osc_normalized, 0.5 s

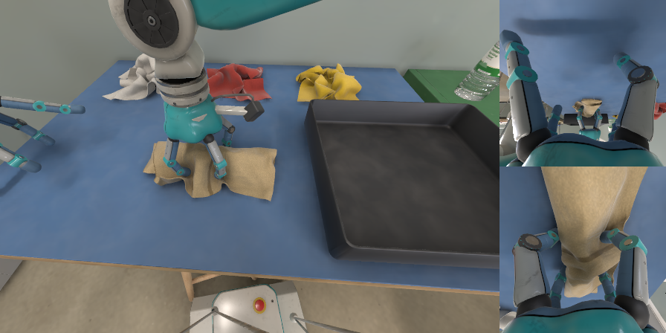R 383 35 16, -1 0 -100, -53 85 1, 70, tips 0 -46 123, 40 0 123, 0 38 123, -36 0 123. L 418 304 44, -10 -45 -89, 83 46 -32, 110, tips 0 62 123, 93 0 111, 0 -62 123, -93 0 111. Base. Head -9 52. Camera 151 -11 278, 61 -9 -79, -15 -99 0

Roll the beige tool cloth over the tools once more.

[-0.002, 0.003, -0.003, 0.000, 0.000, 0.000, 0.12, 0.000, 0.000, 0.000, 0.000, 0.000, 0.000, 0.000, 0.000, 0.000, 0.000, 0.000, 0.000, 0.000, 0.000, 0.000, 0.000, 0.000, 0.000, -0.75, 0.000, 0.000, 0.000, 0.000, 0.000, 0.000, 0.000, 0.000, 0.000, 0.000, 0.000, 0.000, 0.000, 0.000, 0.000, 0.000, 0.000]
